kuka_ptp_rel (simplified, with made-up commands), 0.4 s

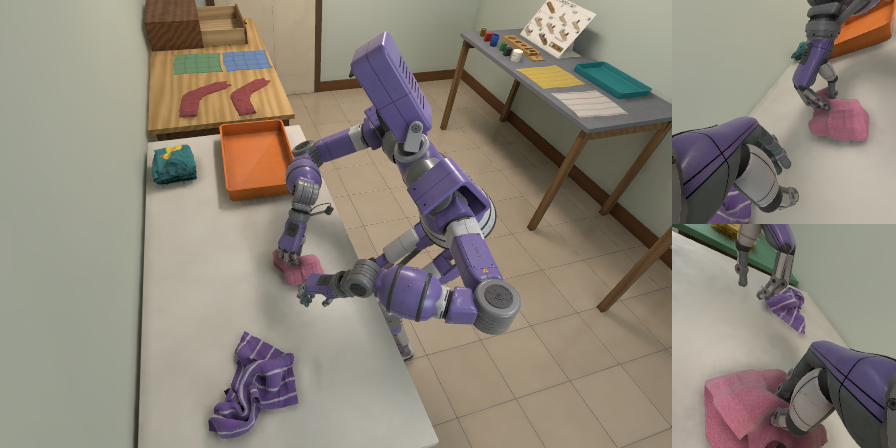R joints 90 24 -69 113 47 -75 30, 466 65 54, 0 0 -100, 65 76 0, 7, tips 14 27 125, 21 48 125, 5 50 126, -13 48 122. L joints 77 87 -51 127 86 -44 -1, 442 254 102, 5 -6 -100, -77 64 -8, 25, tips 14 -27 125, 21 -67 125, 4 -67 125, -13 -68 122. Torso joints 343. Base. Camera 619 855 1034, -23 -66 -71, -96 28 5

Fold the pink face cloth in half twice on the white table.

R: PTP_REL {A1 0.99, A2 -0.18, A3 0.79, A4 0.45, A5 1.14, A6 -1.22, A7 0.18}
R: GRIP(0.0)
L: GRIP(25.7)
